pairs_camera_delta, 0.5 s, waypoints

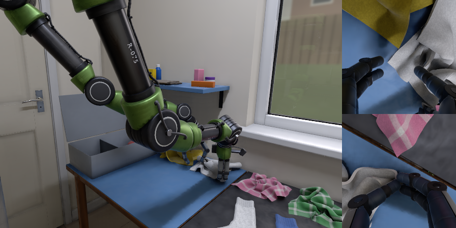R 207 254 871, -1 98 22, -14 21 -97, 0, tips 0 -5 141, 12 5 144, -12 7 144. L 109 209 978, -1 98 22, 99 -2 12, 50, tips 0 34 146, 12 -33 147, -12 -33 146. Base. Camera 467, 1 -98 -22

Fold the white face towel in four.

R: position x=+0 y=+0 z=+0 grip=+23 thumb thumb_x=+0 thumb_y=-15 thumb_z=+4 index index_x=+0 index_y=+14 index_z=+3 middle middle_x=+0 middle_y=+14 middle_z=+3 | L: position x=+1 y=+0 z=+0 grip=+1 thumb thumb_x=+0 thumb_y=+0 thumb_z=+0 index index_x=+0 index_y=-1 index_z=-1 middle middle_x=+0 middle_y=+0 middle_z=+0 | base forward=+0 left=+0 turn_left=+0.0
